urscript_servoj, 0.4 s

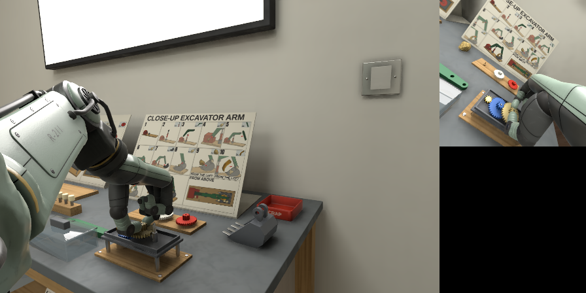R joints -55 -9 112 -29 -74 47, 394 294 57, 7 1 -100, 99 14 7, 1, tips 22 40 128, 24 68 131, 8 53 81, -13 48 72. Torso joints 730. Base. Camera 117 -130 280, 76 64 -14, 64 -77 -3
servoj([-0.9550, -0.1623, 1.9620, -0.5143, -1.2993, 0.8239])
rq_move(252)
set_thumb([0.022, 0.040, 0.128])
set_index([0.024, 0.068, 0.131])
set_middle([0.008, 0.053, 0.081])
set_ring([-0.013, 0.048, 0.072])
set_torso([0.730])
set_base([0.000, 0.000, 0.0000])

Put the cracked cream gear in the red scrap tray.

servoj([-0.9008, -0.1243, 2.0948, -0.4583, -1.4227, 0.6739])
rq_move(255)
set_thumb([0.022, 0.047, 0.126])
set_index([0.025, 0.061, 0.127])
set_middle([0.008, 0.053, 0.076])
set_ring([-0.013, 0.050, 0.068])
